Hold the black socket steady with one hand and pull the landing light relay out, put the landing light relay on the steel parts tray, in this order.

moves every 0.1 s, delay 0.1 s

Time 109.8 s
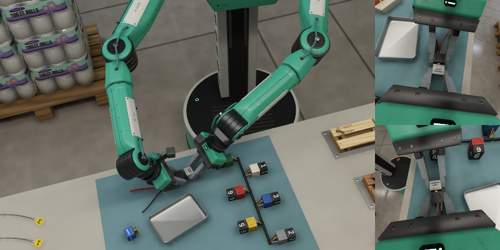C552 R469822452554580526543500410029e428761529 L478824455439573470457500590027e579772536

L508497503501509499500
L501498502501503500500
L500499503500492500500
L501498502499498500500
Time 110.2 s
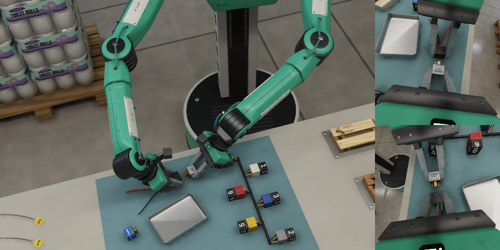C552 R466822451553581524542500409029e428760529 L480824456440575473458500591027e580772536

L503498501500508501500
R501498502 L502499501500506501500
L501499503500497500500
L502499503
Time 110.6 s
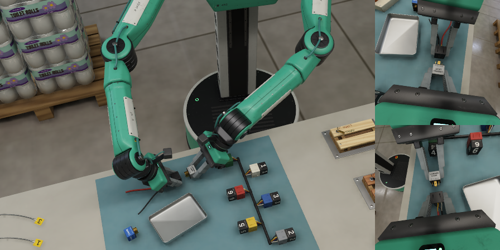C552 R466822451553581524542500409029e427760529 L480824456438575474461500592027e580772536

hold
hold
hold
R501499502501500499500 L500500501499499501500
